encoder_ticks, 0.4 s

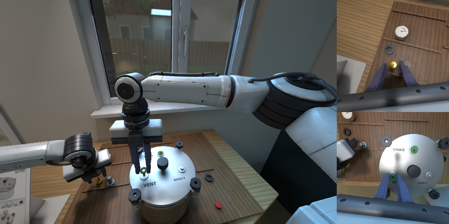R joints 112 3 -94 80 112 -91 -102, 424 52 202, 0 0 -100, -1 -100 0, 23. L joints 100 49 -110 111 -113 78 96, 516 273 60, 35 21 -91, 50 -87 0, 43. Torso joints 360. Base. Camera 162 -8 514, 91 -7 -41, -8 -100 0
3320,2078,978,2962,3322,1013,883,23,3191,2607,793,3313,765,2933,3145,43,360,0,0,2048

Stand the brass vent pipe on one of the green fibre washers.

3305,2080,970,2974,3307,1027,889,0,3151,2602,783,3286,733,2897,3145,43,360,0,0,2048
